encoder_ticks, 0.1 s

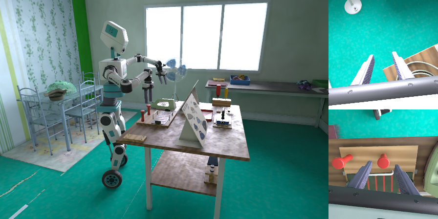R joints 67 55 -63 122 -96 104 -90, 378 -234 160, 0 0 -100, 45 89 0, 65. L joints 112 55 -116 100 -105 84 100, 530 401 196, 24 37 -90, 82 -57 -1, 52. Torso joints 389. Base. Camera 479 -2008 679, 2 95 -32, 100 -2 0
2815,2677,1337,3440,954,3230,1027,65,3322,2675,723,3187,851,3009,3186,52,389,0,0,2048

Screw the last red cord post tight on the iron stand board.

2811,2677,1335,3440,949,3227,1026,65,3322,2675,723,3188,849,3009,3186,52,389,0,0,2048
